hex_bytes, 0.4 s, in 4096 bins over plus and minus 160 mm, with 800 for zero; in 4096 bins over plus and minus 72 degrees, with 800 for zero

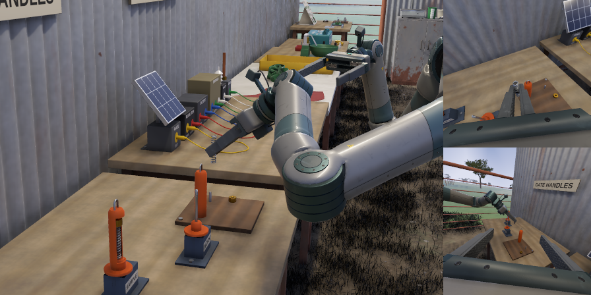R 287 285 1665, -70 21 -69, -70 0 71, 128. L -10 413 1351, -66 66 37, 49 0 87, 12. Base. Camera 627, 1 29 96, 100 -2 0

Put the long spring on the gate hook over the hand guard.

8027FE8038008008000007A03AC6FB8627F87AEEF0800800800
